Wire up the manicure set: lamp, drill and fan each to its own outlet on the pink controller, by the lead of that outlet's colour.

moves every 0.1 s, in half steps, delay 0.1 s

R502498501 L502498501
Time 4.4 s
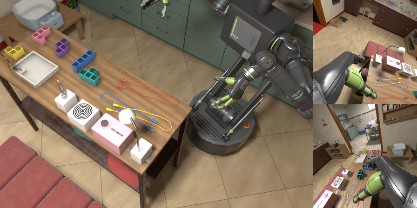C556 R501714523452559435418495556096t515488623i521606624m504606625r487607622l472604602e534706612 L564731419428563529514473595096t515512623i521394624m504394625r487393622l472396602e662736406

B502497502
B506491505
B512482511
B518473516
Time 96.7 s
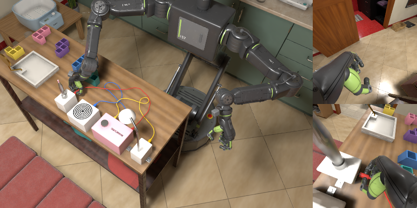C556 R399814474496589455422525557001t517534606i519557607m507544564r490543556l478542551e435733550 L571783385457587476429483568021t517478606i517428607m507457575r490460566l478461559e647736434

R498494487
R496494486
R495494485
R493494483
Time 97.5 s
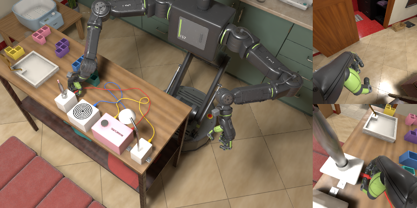C556 R398814473496589455422525557001t516535605i519557607m507545563r490543556l478542551e436733547 L571783385457587476429483568021t517478606i517428607m507457575r490460566l478461559e647736434

R500494494
R503496500
R505496504
R506496505
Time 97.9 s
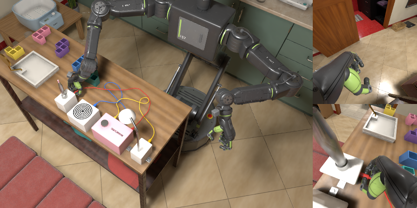C556 R399813473496589455422525557001t517535606i519557607m507545563r490543556l478542551e435733548 L571783385457587476429483568021t517478606i517428607m507457575r490460566l478461559e647736434

hold
R505496504
hold
hold
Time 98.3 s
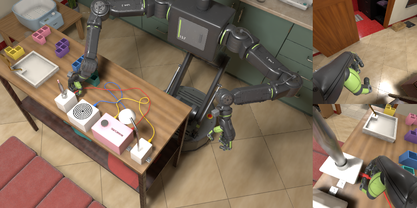C556 R399813473496589455422525557001t518535606i519557608m507545563r490543556l478542551e435733549 L571783385457587476428483568021t517478606i517428607m507457575r490460566l478461559e647736434

R503496503t501509496i501491496
R502496501t499500500i500499500
Rt500498500i500502500
R503494503t500496500i500504499
R503494503t499490499i499511499m500499503r500499502l500499501
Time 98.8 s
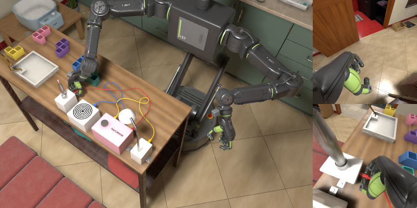C556 R399813473496589455422525557004t518533607i518558609m507545563r490543556l478542551e435733549 L571783385457587476429483568021t517478606i517428607m507457575r490460566l478461559e647736434

R502492504t499489499i498515499m500499506r500498504l500500503
R505486507t499492500i499511500r500499503l501498505e500488503
R508474512i499504500m500500506r500499507l500499503
R516448522500498500500m500500505r500499505l501497504
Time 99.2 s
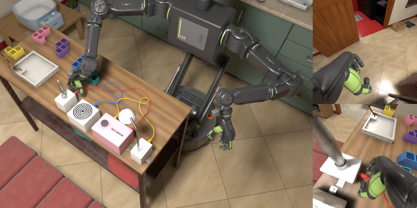C556 R400812474496589455422525557021t517522605i517572607m507544568r490541560l478541554e435732550 L571783385457587476429483568021t517478606i517428607m507457575r490460566l478461559e647736434

R523428534500494500500m500499505r500499505
R528432538499482502500l501499503
R528448535500470503500
R532462531499466504500
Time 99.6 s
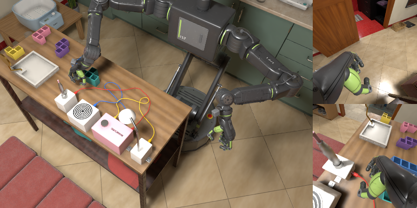C556 R404799480498589454418525552021t517522606i517572608m507543573r490540565l479538558e435726561 L571783385457587476429483568021t517478606i517428607m507457575r490460566l478461559e647736434

R540468527499464504500
R547476525497464503500
R551482524497464503500
R551486524496464505500
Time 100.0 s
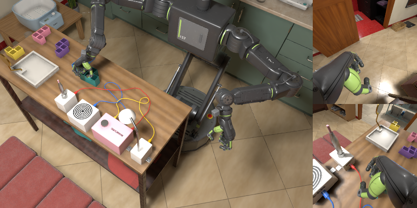C556 R414792486509588454406522525021t517522606i517572608m507543574r490540566l479539559e436726575 L571783385457587476429483568021t517478606i517428607m507457575r490460566l478461559e647736434

R552488522496462505500
R554488521496462502500
R554488521496464502500
R549488519496468502500
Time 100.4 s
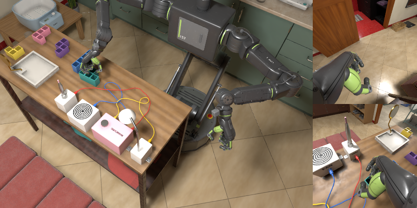C556 R425789491519588456402520498021t517522606i517572608m507543574r490540566l479539559e438730587 L571783385457587476429483568021t517478606i517428607m507457575r490460566l478461559e647736434

R544490517496470502500
R536492513496476502500
R525494511499484502500
R513496506500492500500
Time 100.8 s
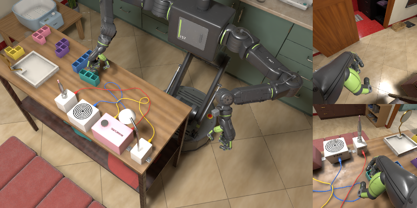C556 R434788494526587458404518478021t517522606i517572608m507543574r490540566l479539559e442733596 L571783385457587476429483568021t517478606i517428607m507457575r490460566l478461559e647736434

hold
hold
hold
hold
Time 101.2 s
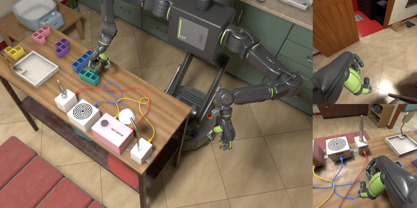C556 R435788494527587459405518476021t517522606i517572608m507543574r490540566l479539559e442734597 L571783385457587476429483568021t517478606i517428607m507457575r490460566l478461559e647736434

hold
hold
hold
hold
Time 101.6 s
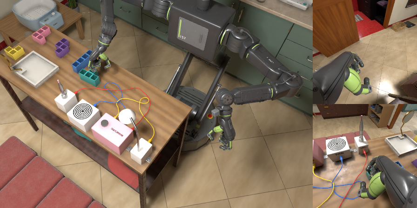C556 R435788494527587459405518476021t517522606i517572608m507543574r490540566l479539559e442734597 L571783385457587476429483568021t517478606i517428607m507457575r490460566l478461559e647736434

hold
hold
hold
hold
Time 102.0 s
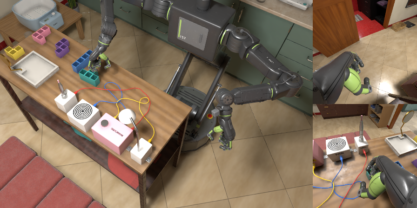C556 R435788494527587459405518476021t517522606i517572608m507543574r490540566l479539559e442734597 L571783385457587476429483568021t517478606i517428607m507457575r490460566l478461559e647736434

done
